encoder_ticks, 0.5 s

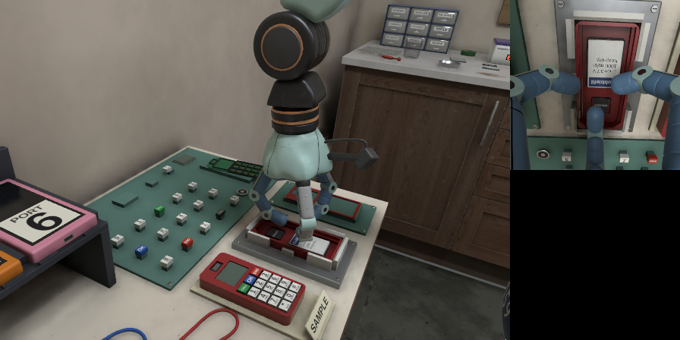R joints 1 28 123 0 30 -60, 351 -5 28, -15 0 -99, 51 86 -7, 33, tips 0 -24 132, 22 13 132, -21 13 132. Torso joints 280. Base. Camera 252 431 345, 33 -82 -46, -92 -40 6
2057,2368,3442,2053,2394,1362,33,0,-24,132,22,13,132,-21,13,132,280,0,0,2048

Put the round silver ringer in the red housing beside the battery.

2129,2421,3298,2058,2426,831,25,0,-21,132,17,10,132,-17,10,132,280,0,0,2048
